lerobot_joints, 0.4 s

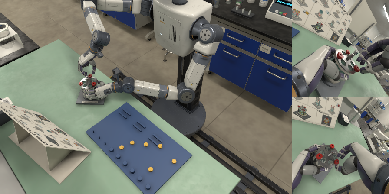R joints 103 42 -105 112 61 -88 103, 561 -193 142, 0 0 -100, 86 -51 0, 27, tips 15 26 124, 24 68 125, 6 68 125, -10 40 66, -21 39 59. L joints 25 2 -43 90 8 -26 94, 591 -164 78, 20 -96 -19, -98 -21 0, 77, tips 15 -1 125, 21 -93 126, 4 -94 126, -13 -94 122, -27 -90 109. Torso joints 630. Base. Camera 971 774 1008, -43 -52 -74, -73 68 -6
{"right_j1.pos": 103.4, "right_j2.pos": 42.0, "right_j3.pos": -105.3, "right_j4.pos": 112.4, "right_j5.pos": 60.5, "right_j6.pos": -88.2, "right_j7.pos": 102.9, "right_grip.pos": 28, "right_thumb_x.pos": 14.6, "right_thumb_y.pos": 25.6, "right_thumb_z.pos": 124.1, "right_index_x.pos": 23.9, "right_index_y.pos": 67.8, "right_index_z.pos": 124.9, "right_middle_x.pos": 6.0, "right_middle_y.pos": 68.0, "right_middle_z.pos": 125.1, "right_ring_x.pos": -9.8, "right_ring_y.pos": 40.3, "right_ring_z.pos": 65.9, "right_little_x.pos": -21.4, "right_little_y.pos": 38.8, "right_little_z.pos": 59.2, "left_j1.pos": 24.7, "left_j2.pos": 1.7, "left_j3.pos": -43.0, "left_j4.pos": 90.0, "left_j5.pos": 7.7, "left_j6.pos": -25.8, "left_j7.pos": 93.7, "left_grip.pos": 81, "left_thumb_x.pos": 15.1, "left_thumb_y.pos": -1.2, "left_thumb_z.pos": 124.8, "left_index_x.pos": 20.8, "left_index_y.pos": -93.2, "left_index_z.pos": 125.7, "left_middle_x.pos": 4.0, "left_middle_y.pos": -94.0, "left_middle_z.pos": 125.5, "left_ring_x.pos": -12.7, "left_ring_y.pos": -93.6, "left_ring_z.pos": 121.6, "left_little_x.pos": -27.2, "left_little_y.pos": -90.0, "left_little_z.pos": 109.0, "t1.pos": 630.4, "forward.pos": 0.0, "left.pos": 0.0, "turn_left.pos": 0.0}

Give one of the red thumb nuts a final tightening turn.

{"right_j1.pos": 102.8, "right_j2.pos": 49.8, "right_j3.pos": -104.4, "right_j4.pos": 115.6, "right_j5.pos": 58.5, "right_j6.pos": -73.1, "right_j7.pos": 80.0, "right_grip.pos": 29, "right_thumb_x.pos": 14.6, "right_thumb_y.pos": 25.7, "right_thumb_z.pos": 124.1, "right_index_x.pos": 23.9, "right_index_y.pos": 67.7, "right_index_z.pos": 124.9, "right_middle_x.pos": 6.1, "right_middle_y.pos": 67.9, "right_middle_z.pos": 125.2, "right_ring_x.pos": -9.8, "right_ring_y.pos": 40.3, "right_ring_z.pos": 65.9, "right_little_x.pos": -21.2, "right_little_y.pos": 38.8, "right_little_z.pos": 59.3, "left_j1.pos": 24.7, "left_j2.pos": 1.8, "left_j3.pos": -43.0, "left_j4.pos": 90.0, "left_j5.pos": 7.9, "left_j6.pos": -25.8, "left_j7.pos": 93.7, "left_grip.pos": 65, "left_thumb_x.pos": 15.1, "left_thumb_y.pos": -21.2, "left_thumb_z.pos": 124.8, "left_index_x.pos": 21.0, "left_index_y.pos": -83.6, "left_index_z.pos": 126.4, "left_middle_x.pos": 4.6, "left_middle_y.pos": -88.6, "left_middle_z.pos": 125.3, "left_ring_x.pos": -12.0, "left_ring_y.pos": -90.6, "left_ring_z.pos": 122.0, "left_little_x.pos": -27.9, "left_little_y.pos": -90.5, "left_little_z.pos": 109.1, "t1.pos": 630.3, "forward.pos": 0.0, "left.pos": 0.0, "turn_left.pos": 0.0}
